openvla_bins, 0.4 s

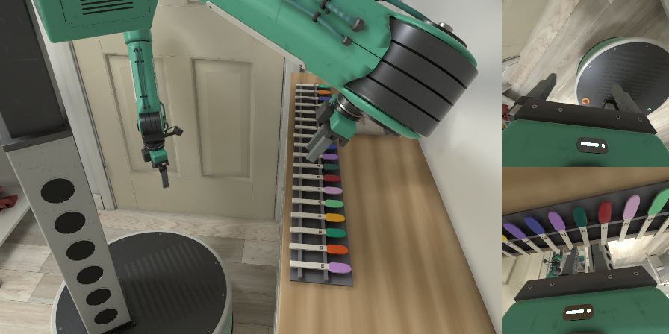R 136 -36 881, -48 65 59, -11 63 -77, 27. L -317 26 1392, -1 78 62, 47 55 -69, 110. Camera 1412, 1 -78 -62

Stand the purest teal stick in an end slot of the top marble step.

132 144 139 128 128 128 63 128 128 128 128 128 128 255
